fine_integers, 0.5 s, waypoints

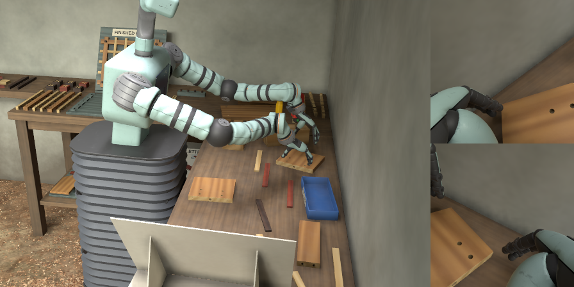R 612 71 69, -8 38 -92, 99 -6 -11, 81, tips 13 -10 103, 18 89 104, 3 90 105. L 638 211 89, -15 -17 -97, -98 -9 17, 81, tips 13 11 103, 17 -87 105, 3 -90 105. Base. Camera 566 -1661 893, -14 90 -41, 99 16 2
61215,7070,6885,-20453,-18824,-2880,8060,1269,-1043,10328,1783,8905,10425,340,8967,10526,63846,21139,8949,21605,-19481,22,8060,1305,1051,10327,1741,-8700,10493,342,-8994,10545,0,0,0

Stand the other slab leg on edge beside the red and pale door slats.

61223,7072,6907,-20458,-18827,-2896,8060,1258,-1031,10331,1785,8896,10429,337,8960,10529,67922,23928,7324,22715,-18061,191,8060,1312,1051,10331,1771,-8827,10458,344,-8989,10549,6,23,2
